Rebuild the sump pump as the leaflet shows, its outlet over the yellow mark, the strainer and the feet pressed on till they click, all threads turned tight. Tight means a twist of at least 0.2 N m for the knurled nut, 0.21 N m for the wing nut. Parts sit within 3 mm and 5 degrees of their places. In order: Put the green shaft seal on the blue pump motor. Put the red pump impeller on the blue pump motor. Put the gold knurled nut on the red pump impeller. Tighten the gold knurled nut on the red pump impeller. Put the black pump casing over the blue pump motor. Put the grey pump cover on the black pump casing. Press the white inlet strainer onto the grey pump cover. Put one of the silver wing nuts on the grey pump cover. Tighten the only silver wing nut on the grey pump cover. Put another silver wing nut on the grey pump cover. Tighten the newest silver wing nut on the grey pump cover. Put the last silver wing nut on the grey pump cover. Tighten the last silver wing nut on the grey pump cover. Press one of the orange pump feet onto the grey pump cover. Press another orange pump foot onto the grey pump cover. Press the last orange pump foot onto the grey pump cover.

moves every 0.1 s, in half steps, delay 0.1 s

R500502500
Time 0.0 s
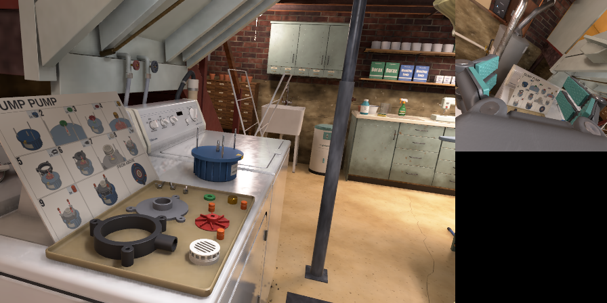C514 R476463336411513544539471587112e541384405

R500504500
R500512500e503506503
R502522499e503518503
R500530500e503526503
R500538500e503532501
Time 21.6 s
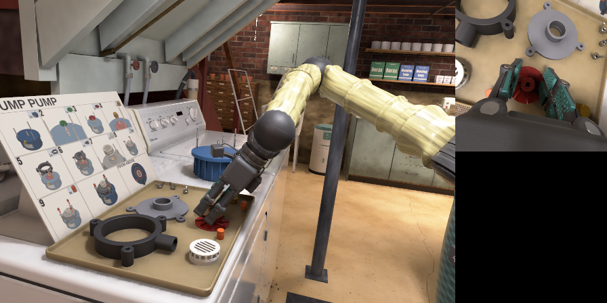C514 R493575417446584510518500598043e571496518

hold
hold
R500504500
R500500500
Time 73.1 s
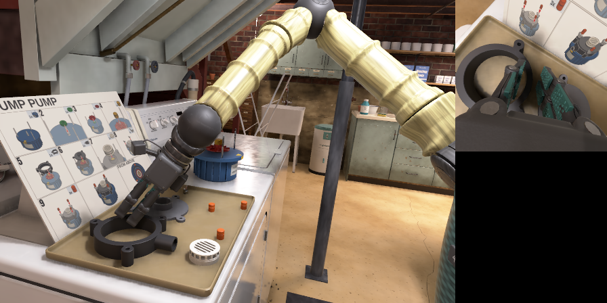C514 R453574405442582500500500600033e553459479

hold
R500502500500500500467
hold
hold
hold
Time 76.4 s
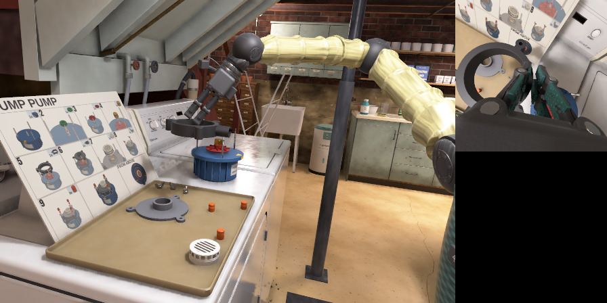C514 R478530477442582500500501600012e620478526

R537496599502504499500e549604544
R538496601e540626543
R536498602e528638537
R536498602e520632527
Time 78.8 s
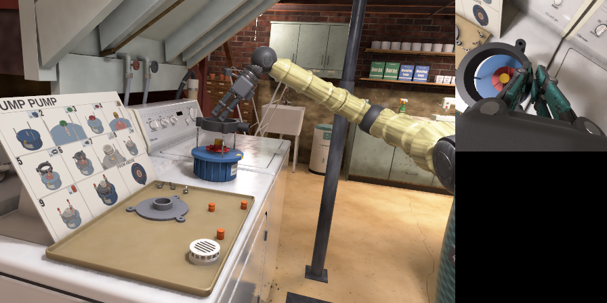C514 R494534522442582501502500600012e637533541

hold
hold
hold
R496498489
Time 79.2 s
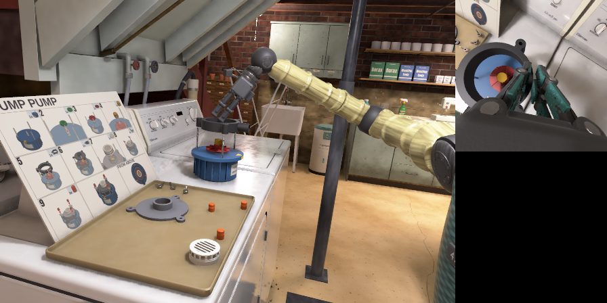C514 R495534523442582501502500600012e637532541

R493500486
R495502487
R499504492498500501500
R501506496
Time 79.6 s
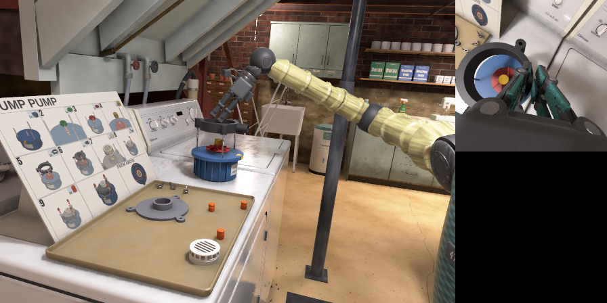C514 R493535521442582501503500600012e637531541

R501508497
hold
hold
R500506500
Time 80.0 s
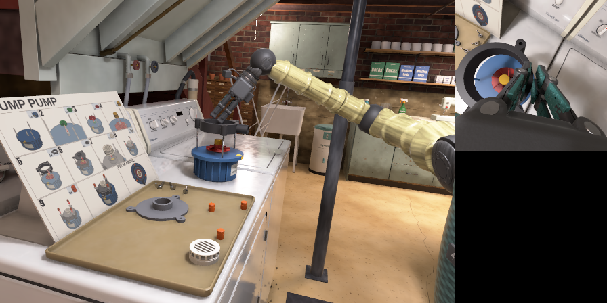C514 R494535521442581501503500600012e637533541

hold
hold
hold
R501498496
R500498494
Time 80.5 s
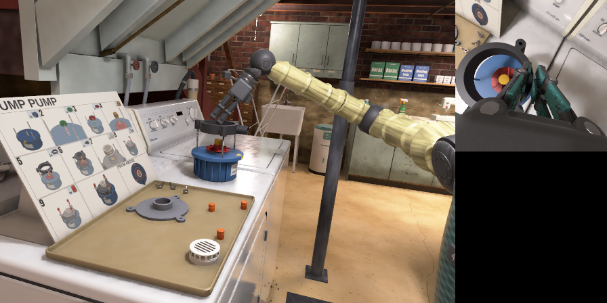C514 R494536521442582501503500600012e637533541

R499496492
hold
hold
R499512490
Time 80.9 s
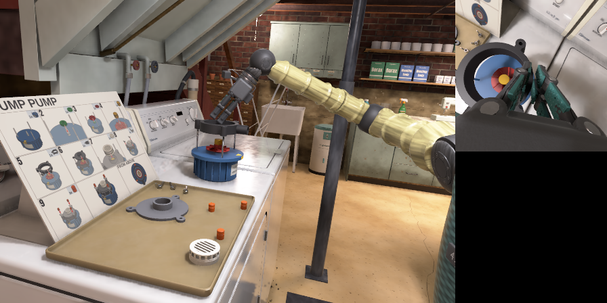C514 R494536521442582501503500600012e637532541

R500528489
R499538490
R499538490
R500536489
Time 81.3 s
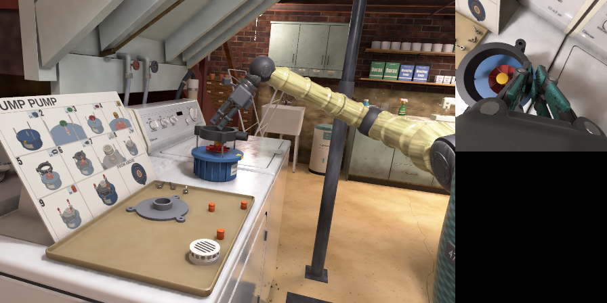C514 R494542521442582501503500600012e638534541

R500536487
R498538488
R498534488
R498524488
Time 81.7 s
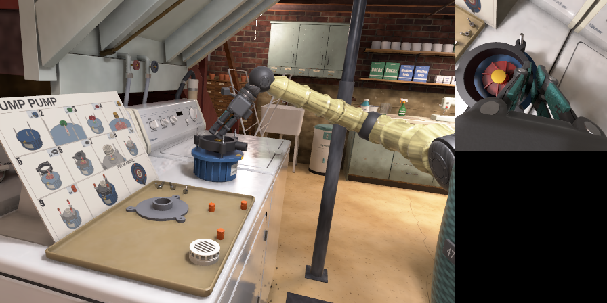C514 R494551521442582502503500600012e639538541

R498512488
R498504488
hold
Re511514500
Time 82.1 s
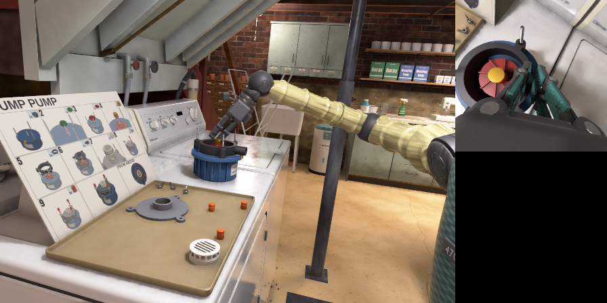C514 R494553521442582502503500600012e639538541

hold
hold
hold
R498500488498500501516
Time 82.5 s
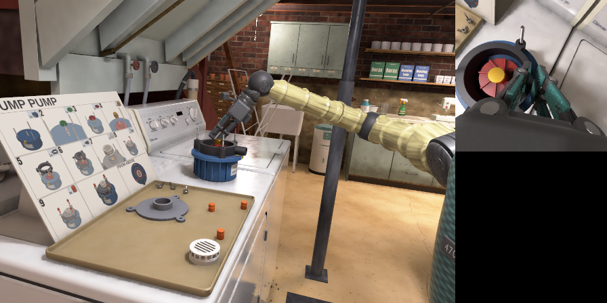C514 R494553521442582502503500600012e639536541

hold
hold
hold
R500500500
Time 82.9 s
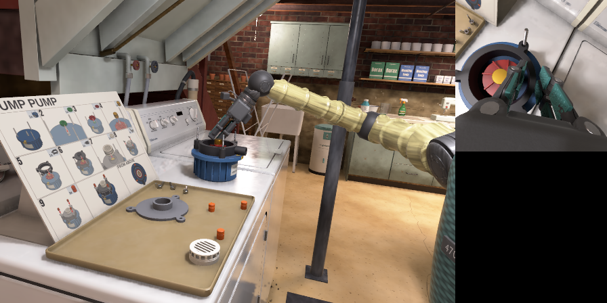C514 R493553520442582502503500600028e639536541

R499482503
R499460503
R501442504
R500438500
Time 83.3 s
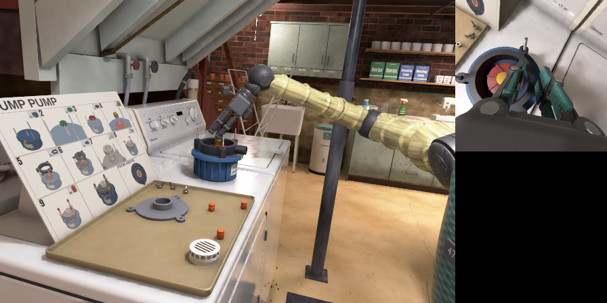C514 R493547519442582501503500600028e638535541

R492442482
R483452457499500498535
R474474433499502498500e467452497
R470494413500502500500e462450494
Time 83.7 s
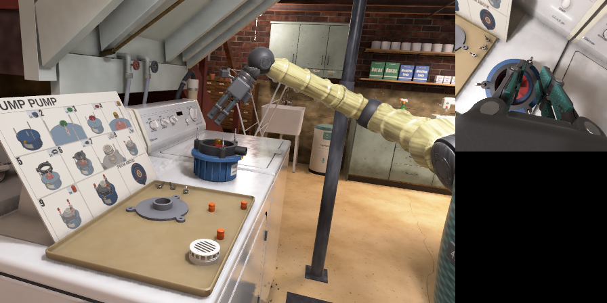C514 R490534509443582502503500600045e632524540

R465506406500502500500
R467504406
R467512406
R466518404498502501500
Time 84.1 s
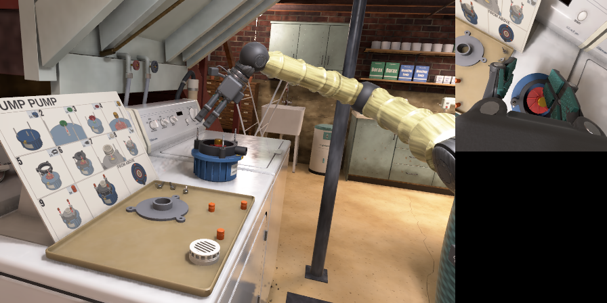C514 R482535488443582503504500600063e622510537

R466522402
R467528399
R468538403500500500500
R470544407500502500500
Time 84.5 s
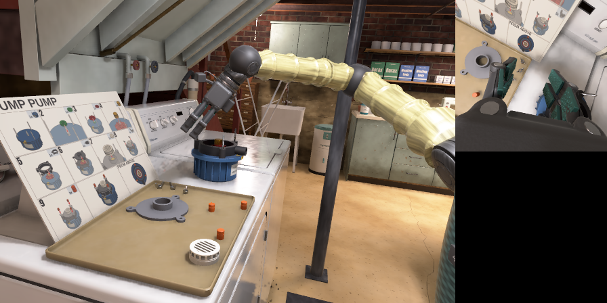C514 R475541467443582503506500600063e608496532

R468546409
R470546407e424462463
R470548407500502500500
R468548409
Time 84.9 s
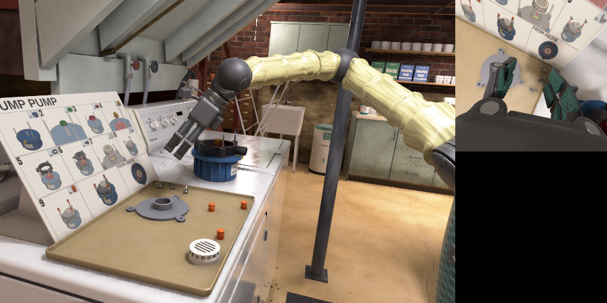C514 R468551447444582504508500600063e590486523

R469548411
R473550416
R482552443
R492550471
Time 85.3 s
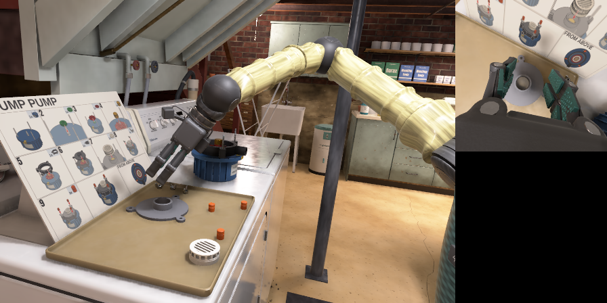C514 R462560431444582505508500600063e576481514

R499540490
R499526498
R499516498
R502510499500502500500
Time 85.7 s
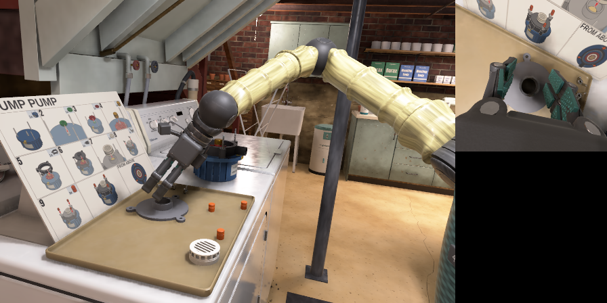C514 R461568429443582504508500600063e571483511

R502506499
hold
hold
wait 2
R500514506500498500500
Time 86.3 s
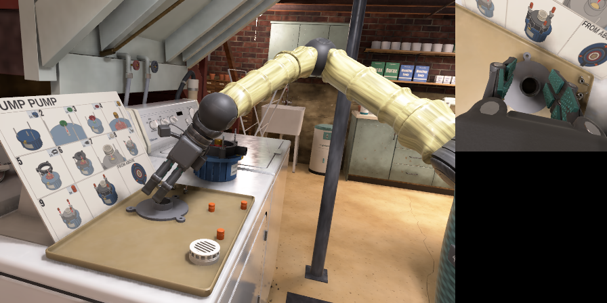C514 R462569429443582505509500600063e570483511

R500526513
R501532510
R501530502
R501520497
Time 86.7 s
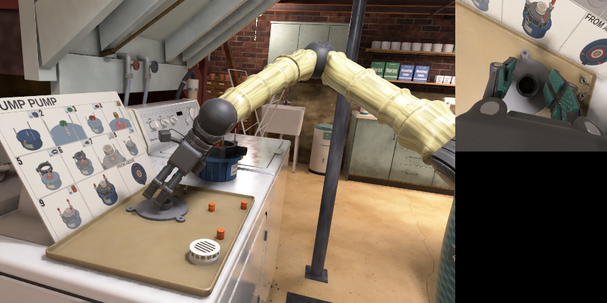C514 R462573431443582504508500600063e570485512

R501510497
hold
hold
R500502500500498500474
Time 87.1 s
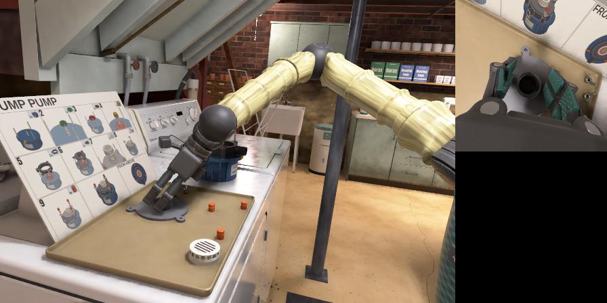C514 R462575431443582504508500600063e569486512

hold
hold
hold
R499498498
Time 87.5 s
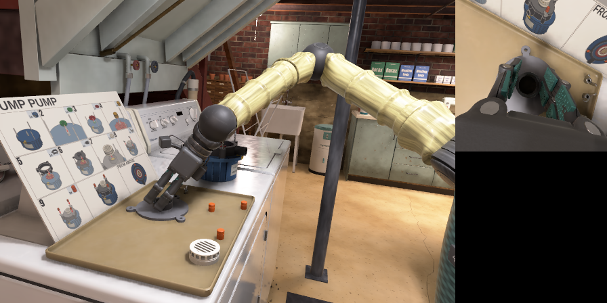C514 R462575431443582504507500600046e570486513

R499484498
R500468500
R502460499e516488503
R501464497
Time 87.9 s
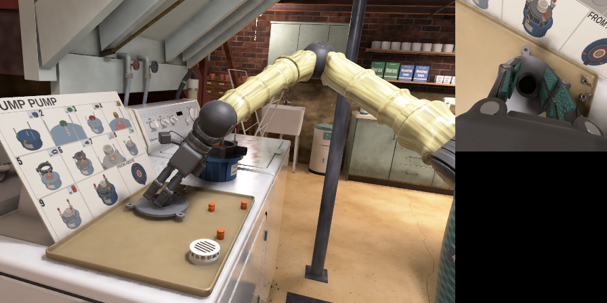C514 R462572431443582504507500600046e571485513

R499480498
hold
hold
hold
hold
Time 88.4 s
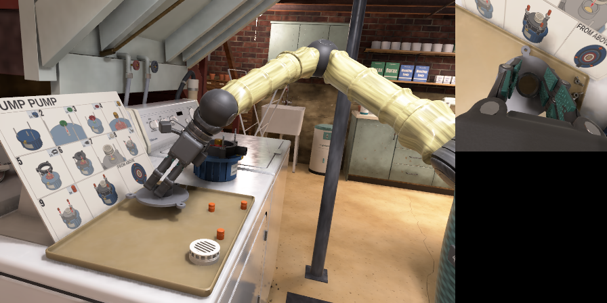C514 R462567431443582504507500600046e572484513

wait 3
R507482513500504500500
R514460527500506500500
R523440547500510500500
R527428565499514498500
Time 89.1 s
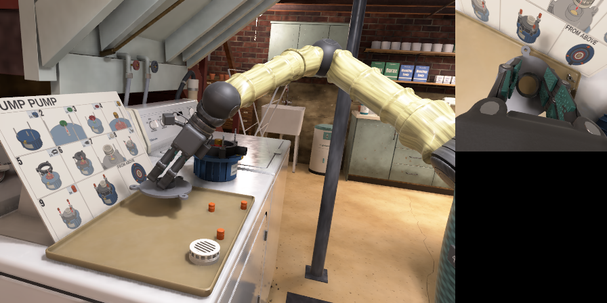C514 R464559437443582506511500599046e579482516

R531424570499516498500
R531424572501516497500
R533430575501516497500
R535436581501518497500
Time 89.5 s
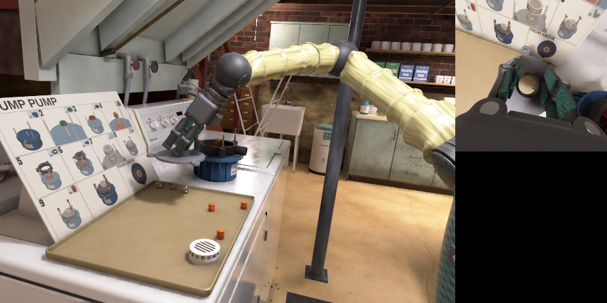C514 R470544451445583511521501598046e591482521

R535448589501520497500e564524531
R537460595502520499500
R541474598502522499500
R543484599502522499500
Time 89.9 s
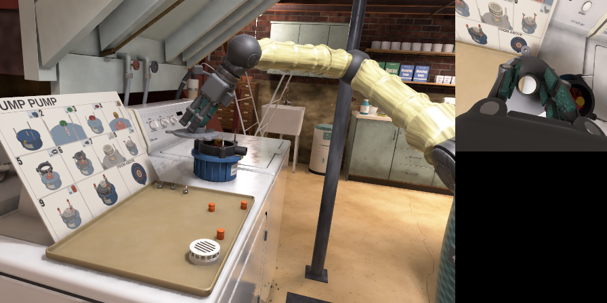C514 R478533471448583519535501594046e606488528

R541490600502522499500
R542494602503522501500
R542496602503522501500e547570526
R541496598503522501500e540574522
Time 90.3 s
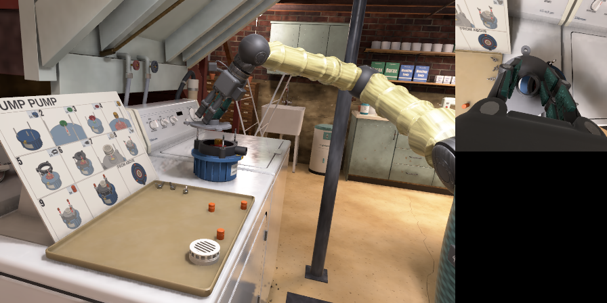C514 R489530496451583528551501586046e622504536

R532508578503518501500e531558515
R520516550503512501500e522538509
R510520524502508499500e510522505
R504520505e501510502
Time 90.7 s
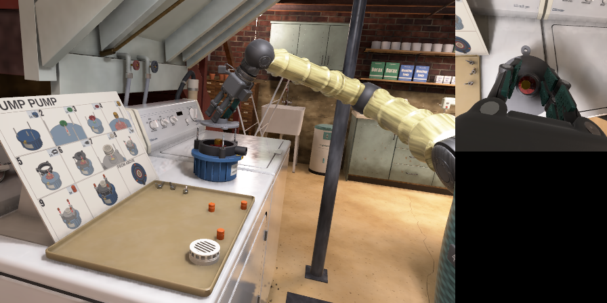C514 R494533509454582533559501581046e627515539

R501514497e503502501
R501508496
hold
hold
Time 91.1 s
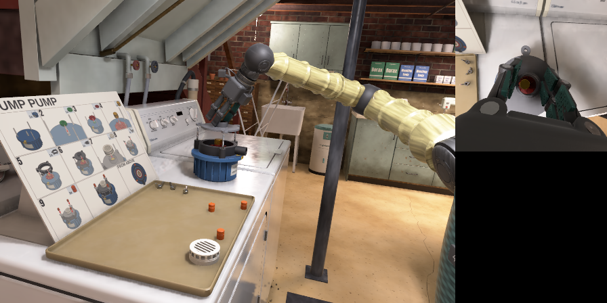C514 R494535509454582534559500580046e627515539

hold
R499500498
hold
hold
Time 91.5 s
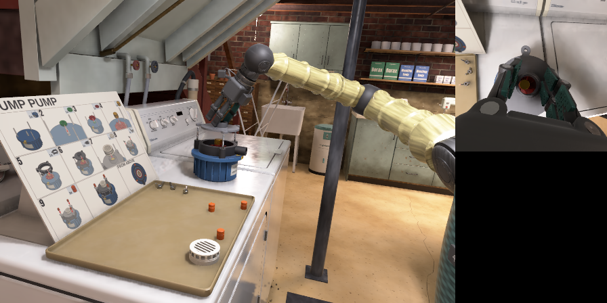C514 R494535509454582534559500580046e627515539

hold
R497504499500498500500
R495506498
R497508497
R499508496
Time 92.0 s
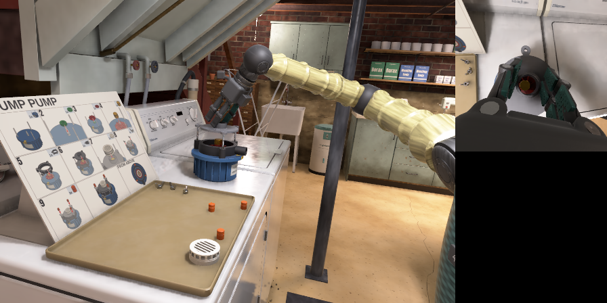C514 R493536509454582533559500581046e627515539

R499508498
R499510498
hold
hold
R499506498
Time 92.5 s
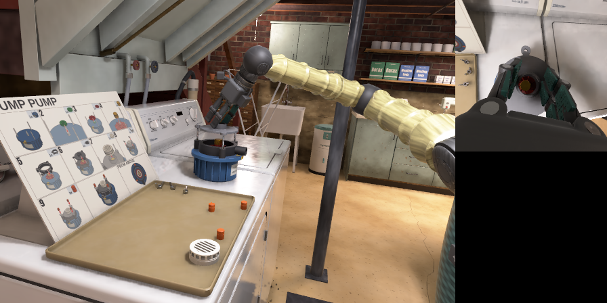C514 R493537509454582534559500581046e627515539

R499500498
hold
hold
hold
R499502498
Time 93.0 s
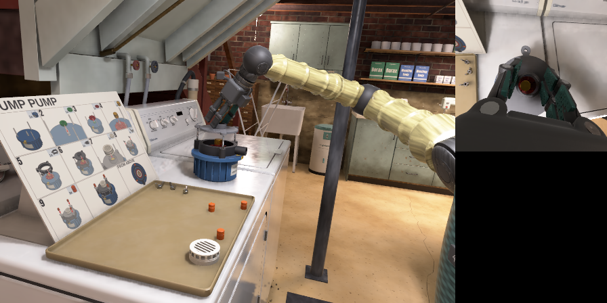C514 R493537509454582533559500581046e627515539

hold
R499504498
hold
R501504497
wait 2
R502502499
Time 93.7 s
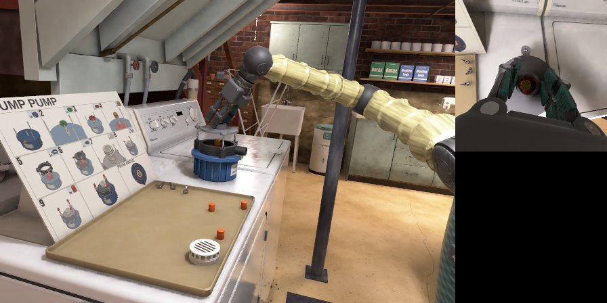C514 R493537508454582533559500581046e627515539

R501500502
hold
R498502501
R498504501
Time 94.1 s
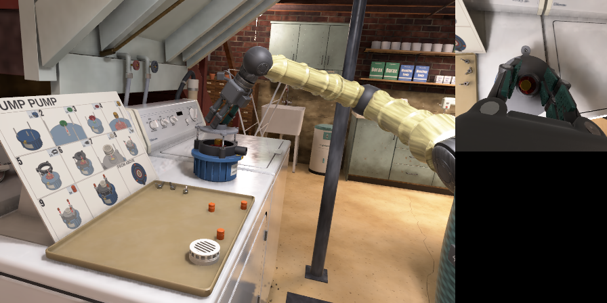C514 R493537509454582533559500581046e627515539

R498506501
hold
R500502500
hold
hold
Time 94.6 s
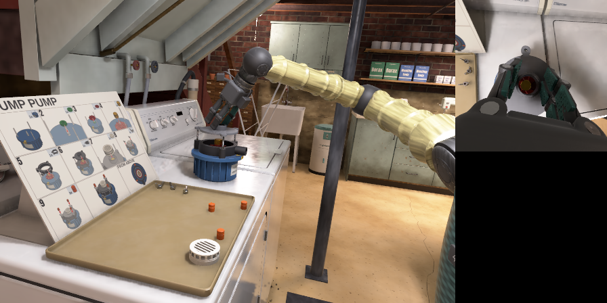C514 R493538509454582533559500581046e627516539

R500512500
R500524500
R500530500
R500530500
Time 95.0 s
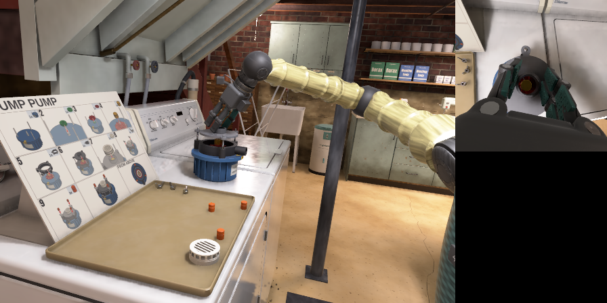C514 R493541509454582533559500581046e627517539

R500528500
R500526500
R500522500
R500516500
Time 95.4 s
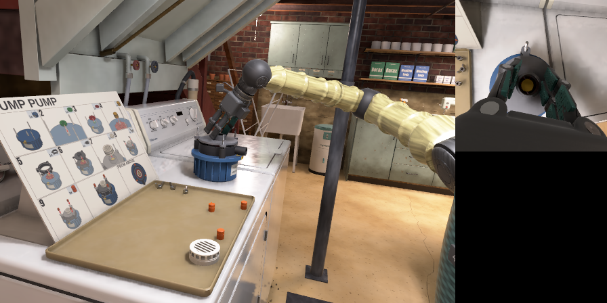C514 R493547509454582533559500581046e628519539

hold
hold
R500506500501500502517
hold
hold
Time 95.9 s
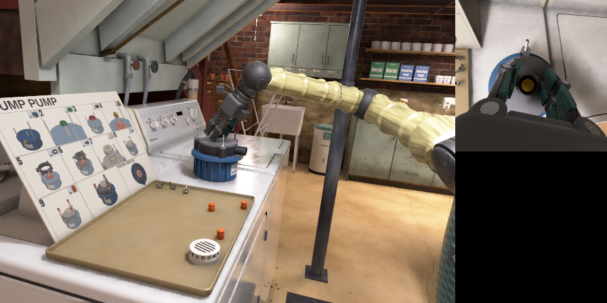C514 R493548509454582534559500581048e628519540

R497502499
R499490498
R499468498
R500448489500498500500
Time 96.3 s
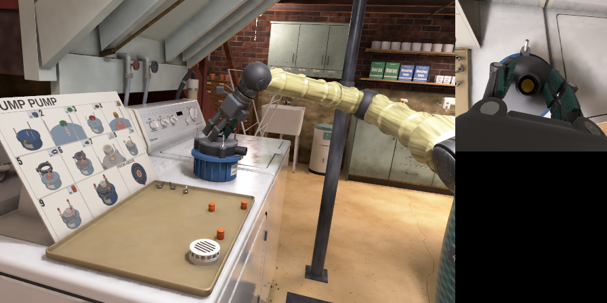C514 R493547509453582534559500581063e628519539

R500440468499496498500
R498452439499492498510
R498476410499486498500
R498498392499484496500
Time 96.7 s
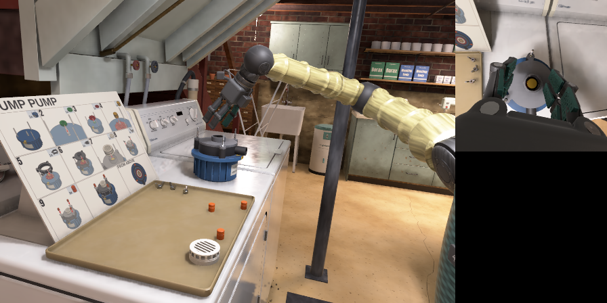C514 R493536502453582532556500583064e625512538

R499506388499484496500
R497512389499484498500
R499518388499484498500
R499524388497482499500e452456477
